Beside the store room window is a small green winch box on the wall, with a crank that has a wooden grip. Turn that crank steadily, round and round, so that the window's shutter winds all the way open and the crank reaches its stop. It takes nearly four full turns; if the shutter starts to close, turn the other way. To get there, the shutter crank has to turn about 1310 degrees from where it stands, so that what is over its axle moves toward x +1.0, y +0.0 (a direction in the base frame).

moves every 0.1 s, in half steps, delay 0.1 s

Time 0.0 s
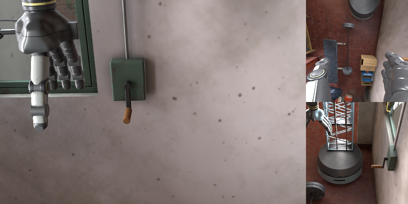C525 R447569413501600500502500600152t500408676i530590678m500590678r470590678e351437422

hold
R503504510500496498500t500503500i500497500m500497500r500497500
R508512523500488498500t500507500i500493500m500493500r500493500
R514526549502474496500t500510500i500490500m500490500r500490500
R522538576501462492500t500510499i500490499m500490499r500490499
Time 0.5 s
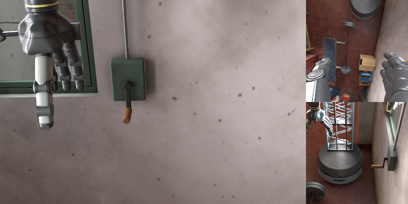C525 R449571416502600500495500600148t500413677i530585679m500585679r470585679e352437422

R527544590501454490500t500509499i500490499m500490499r500490499
R528544594503452488500t500508500i500490500m500490500r500490500
R530542594503454488500t500507500i500490500m500490500r500490500
R529542592503454490500t500507500i500489500m500489500r500489500
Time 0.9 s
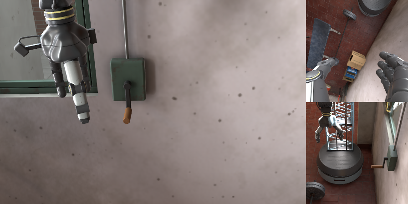C525 R454579433507600503466500594127t500423676i530573678m500573678r470573678e357441424

R530542594503452490500t500507500i500489500m500489500r500489500
R527544592503452488500t500507499i500495500m500495500r500495500
R527544592503454488500t500508499i500495500m500495500r500495500
R527546590503454488500t500509500
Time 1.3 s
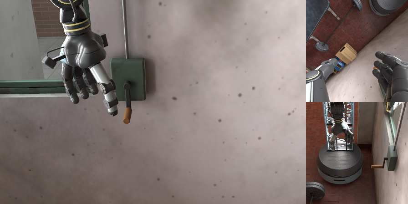C525 R461590456514599509432503573106t500432676i530561678m500561678r470561678e365447426

R527550590503454488500t500500501
R527550590503452490500t500508501i500493500m500493500r500493500
R523552588503452490500t500501500i500499500m500499500r500499500e547552510
R523556586503454488500t500504499
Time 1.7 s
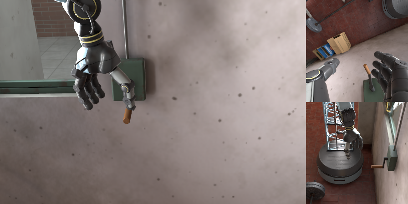C525 R466599474516598514413507549098t500436677i530557678m500557678r470557678e374457427

R521562585503454488500t500502499
R520566581503454488500
R515558565503460492500
R509544543504472494500
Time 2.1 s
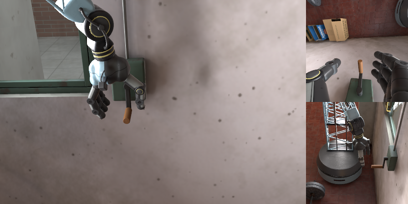C525 R471614494517596523402515512094t500440676i530557678m500557678r470557678e385471430

R504524522504484494500
hold
R500500500
hold
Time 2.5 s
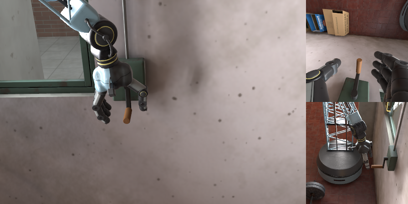C525 R472618499518595526402518502094t500440676i530557678m500557678r470557678e389477430

Ri500499500m500499500r500499500
R500508502t500504500i500496500m500496500r500496500
R500520506t500508500i500492500m500492500r500492500
R503544514t500511500i500490500m500490500r500490500
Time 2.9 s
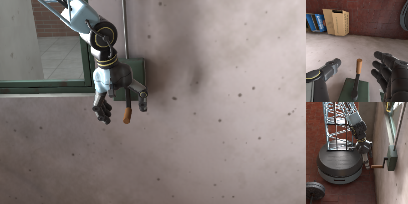C525 R472619499518595526402518502090t500442676i530555678m500555678r470555678e389478430

R506566524t500511500i500489500m500489500r500489500
R509578531t500511500i500489500m500489500r500489500
R507582536498500500500t500511500i500488500m500488500r500488500
R505578540t500512500i500488500m500488500r500488500
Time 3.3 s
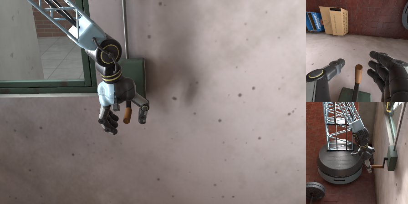C525 R474634504517595526401517502065t500454676i530542678m500542678r470542678e395487434

R504576546t500512500i500488500m500488500r500488500
R502566544t500512500i500488500m500488500r500488500
R501552538t500512500i500490500m500490500r500490500
R500534530t500504500i500498500m500498500r500498500e505524536
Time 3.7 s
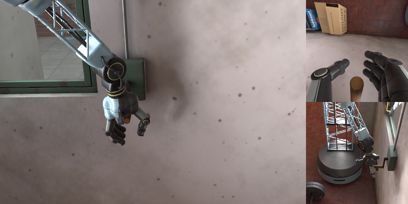C525 R475649514517595525401517502037t500467676i530528678m500528678r470528678e400501444

R500522520t500511497i500495499m500495499r500495499e502514528
R501510510t500502500i500498500m500498500r500498500
R498504504t500502500i500499500m500499500r500499500
Rt500507498i500496499m500496499r500496499
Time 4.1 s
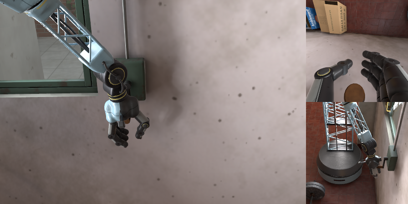C525 R475653518517595525401517502025t500475675i530524678m500524678r470524678e401505449

Rt500500501i500499500m500499500r500499500
Rt500500501
Rt500514497i500487495m500487495r500487495
Rt500516497
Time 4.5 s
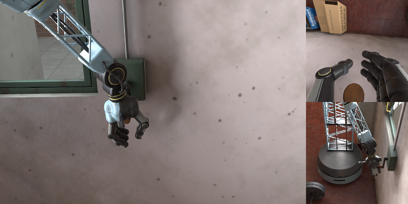C525 R475653518517595525402517502023t500476675i530522678m500522678r470522678e401505449

Rt500516496i500487495m500487495r500487495
Rt500512497i500488494m500488494r500488494
Ri500488494m500488494r500488494
Ri500488494r500488494
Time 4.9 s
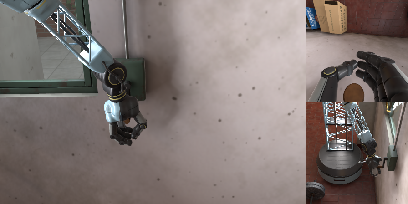C525 R475653518517595525402517502000t500491673i530505670m500510673r470505670e401505449

Ri500489493m500488494r500489493
Ri500489493r500489493
Ri500489492r500489492
Ri500490492r500490492
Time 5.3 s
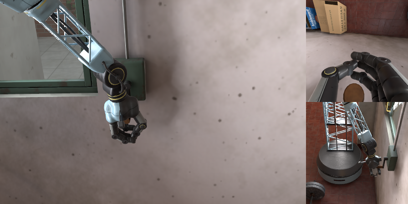C525 R475653518517595525402517502000t500491673i530491662m500510672r470491662e401505449

Ri500490492r500490492
Ri500491491r500491491
Ri500492492r500492492
R488500499i500495493r500495493
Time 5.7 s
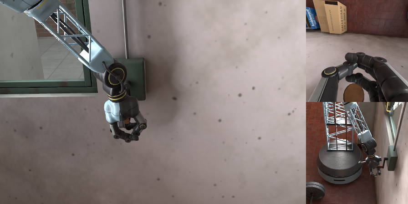C525 R475653518517595525402517502000t500491673i530479652m500510672r470479652e401505449

R468500501i500497495r500497495
R440488503i500498495r500498495
R416470503t500507497i500499496r500499496
R400438502t500513494i500499496m500488494r500499496e460402505
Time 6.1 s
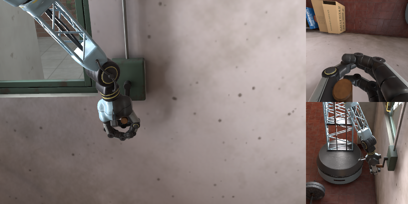C525 R467652518516595526401516502000t500489674i530475645m500507671r470475645e399500450

R404400502t500516494i500499496m500488494r500499496e451386484
R434372501t500518493i500499496r500499496e447388466
R482350503t500519492i500499496r500495493e449398460
R539344507t500519492i500499496m500488494e460428453
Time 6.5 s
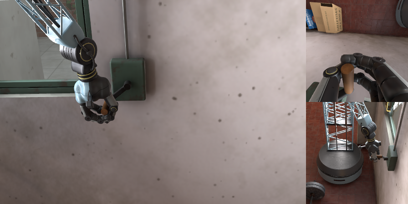C525 R451633517515596524401515502000t500491674i530475642m500508671r470488657e391481445

R591356505t500511495m500488494e482468451
R628396498t500505497m500488494e511518459
R658440495t500503497i500498497m500488494
R660496495t500504495m500488494r500493492
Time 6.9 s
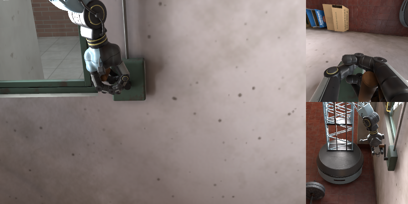C525 R467608518519595525402520501000t500493674i530476639m500512673r470482649e387473438

R648550494
R620584494t500505497m500488494
R584608497t500506497i500500499m500488494
R548634498t500507496m500488494r500498497
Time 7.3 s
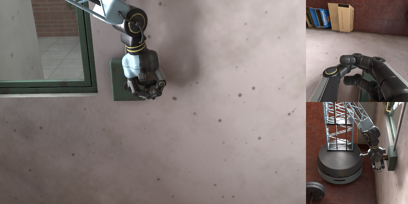C525 R495617517519595525402519501000t500490673i530474637m500509671r470477643e398495439

R502666500t500505497m500488494
R452678504r500498497
R396650510m500489494
R374588510r500499498
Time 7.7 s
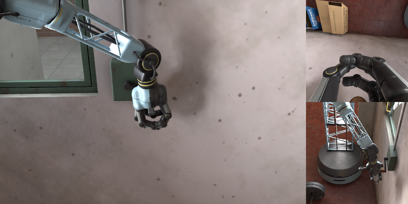C525 R493646516511596524401511500000t500489674i530474636m500507670r470475640e404520443

R362548507t500507496
R356504505t500509496
R364446501e459362519
R378412500e454364498
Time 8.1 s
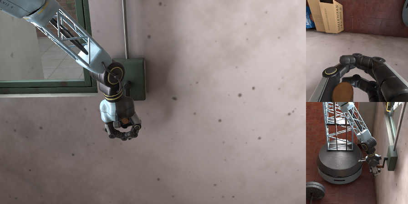C525 R466652518513596526401513501000t500489673i530474636m500507669r470475639e402507442

R414384501e447368488
R452362504t500508497r500497494
R506344506t500508496r500493488
R560342503
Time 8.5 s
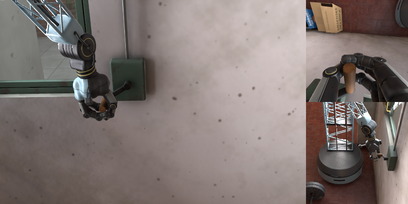C525 R451630518515596524401515502000t500489673i530476639m500507669r470489656e393483437

R606376498i500498497
R642412495i500498496
R656466494
R656516496r500493494
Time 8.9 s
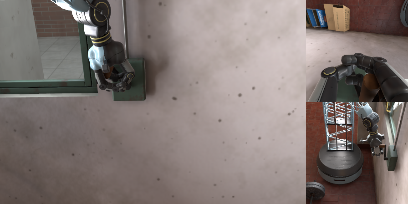C525 R471606518520595525402520501000t500491672i530476637m500509671r470481644e390478431

R636570497
R610596495
R570620496i500500499m500490495e539626541
R532650497r500498497e529614532
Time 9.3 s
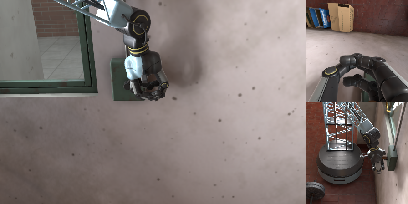C525 R494616518518595525402519501000t500489673i530474635m500506669r470477641e400502435

R482674501m500489495e517586511
R426676506m500489494r500499497e506536494
R388622509r500499498
R372568508
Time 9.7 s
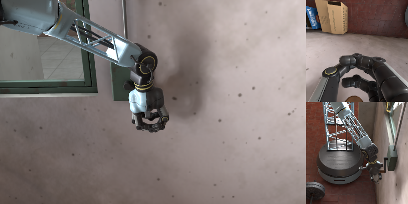C525 R490648517512596525401513500000t500488673i530474634m500506669r470475637e405522439

R364536507
R364484503
R371446498e464366521
R394414498e456368500
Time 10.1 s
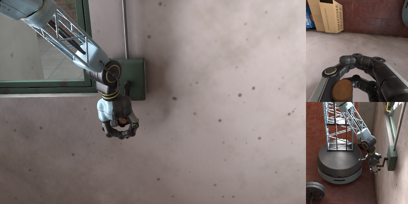C525 R468653518513596526401513501000t500488673i530474634m500506668r470474636e402507438

R420388500e450370496
R462362503t500508497r500497493
R508342505t500508496r500493486
R565348505i500498496
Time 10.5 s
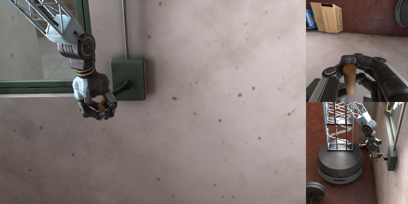C525 R451629518516596525401516502000t500488673i530475636m500506668r470488654e393485434

R604376500
R638418495i500499497
R656462492t500507496r500490490
R654520494r500495495
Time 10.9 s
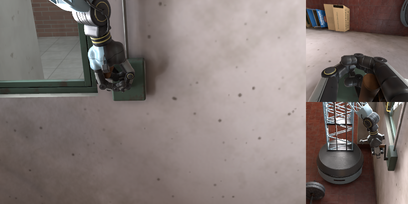C525 R470607518520595525402520501000t500488672i530476635m500506668r470480640e390480429

R640568495i500499498e555632534
R608602495i500499498e547636540
R574626496e539636539
R526656496r500498497e528618528
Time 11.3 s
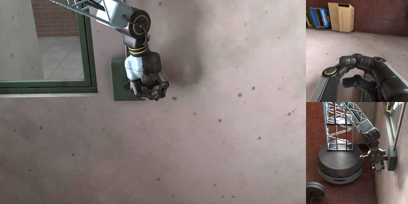C525 R496618517518595525402518501000t500488673i530474632m500506668r470477637e400503433

R478680500m500489494r500498497
R418670509r500499497
R384616509
R368564507
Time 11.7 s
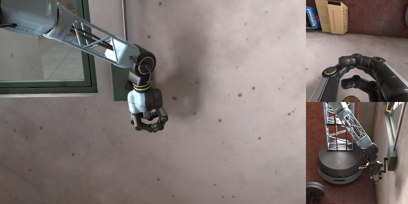C525 R490648517513596525401513500000t500488673i530474631m500505668r470475634e405524437

R356528505
R362472501e469366517
R377436498e467380495
R402414500e461382487
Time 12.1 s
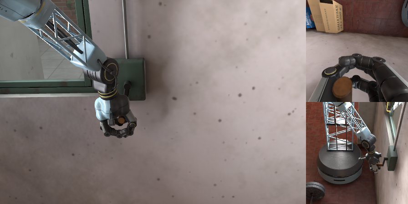C525 R463650518514596526401514501000t500488673i530474631m500505668r470475633e402508435

R432384501r500498496e453378490
R468354505t500507497r500495489
R523338506t500508496r500491484
R574348502
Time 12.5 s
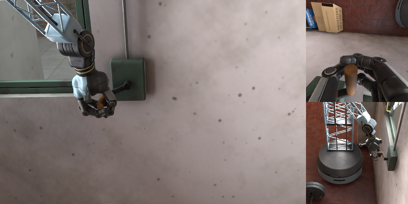C525 R451627518516596524401516502000t500488673i530475633m500505668r470488650e394487430

R612388497i500499497
R642426495
R654478494r500492492
R652530494r500495495
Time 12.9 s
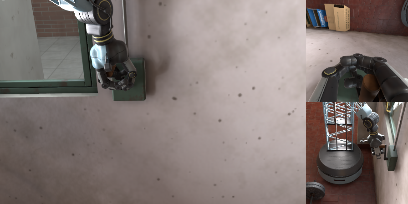C525 R472606518520595525402520501000t500488673i530475631m500505668r470480637e392484425

R632580495500502506500i500499498
R600606496r500497497
R560620495e533624532
R522638496r500498497e523606516
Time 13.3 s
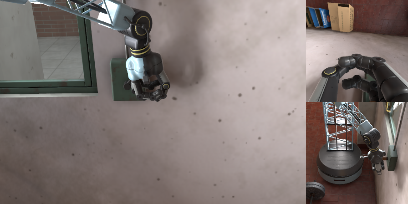C525 R497619517517595525402518501000t500488673i530474629m500505668r470477634e402507431

R488640501
R462622505r500499497
R450580504r500499497
R470544504m500489494
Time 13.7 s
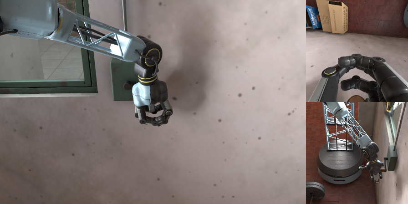C525 R495641517511596525401511500000t500488673i530474629m500505668r470475630e405527435

R484536501
R478538500
R480538500
hold
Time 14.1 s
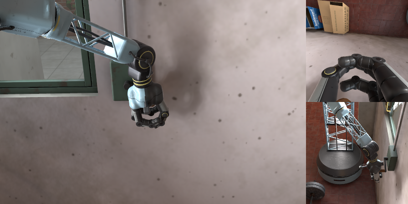C525 R493642517512596524401512500000t500488673i530474629m500505668r470474629e405524434

hold
hold
R502512500t500490502i500514521m500511505r500515521
R518486495t500443501i500579549m500550510r500580549
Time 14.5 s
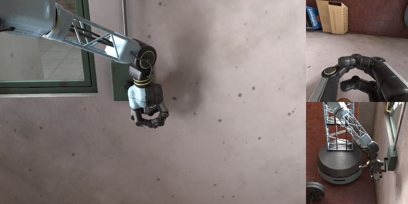C525 R493642517511596524401511500000t500487673i530474629m500505668r470475629e405525434

R522476480t500435497i500583545m500550510r500578545
R517476461t500449496i500568524m500542504r500560523
R507484435t500479498i500533503m500526500r500533503
R502488420t500495502i500520500m500518500r500523500
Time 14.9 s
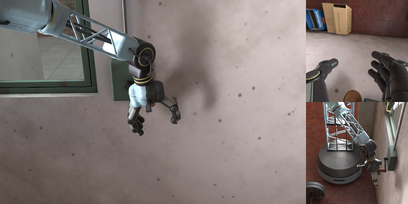C525 R496638512517595525401517502103t500429673i530554679m500555678r470550678e404521431

R497482408i500513499m500512500r500518500e485480419
R497470406t500502501e481476417
R499456410e478468428
R500450420
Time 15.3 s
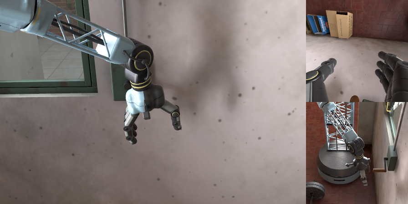C525 R496633492518595525402518502119t500428676i530569678m500570678r470570678e401516415

R499456440i500501500
R499468460
R500482480
hold
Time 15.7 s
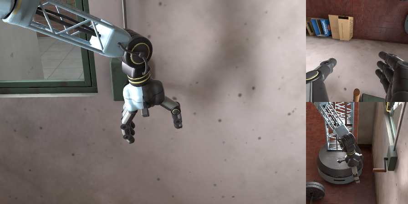C525 R496624480518595526402518502120t500427676i530570678m500570678r470571678e397509405

hold
hold
hold
hold
